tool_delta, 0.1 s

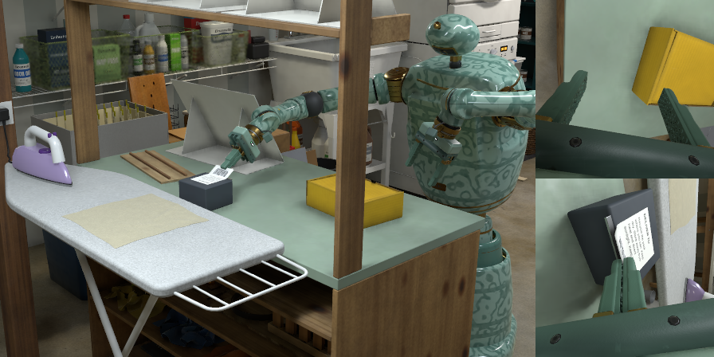R -128 696 2248, -58 55 -60, -38 -83 -40, 0. L 401 613 1933, -36 91 20, -57 -38 73, 78. Base. Camera 1614, 0 31 95, 100 0 0

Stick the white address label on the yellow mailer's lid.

R500525488501500500499 L499500499500500500500 B500500500
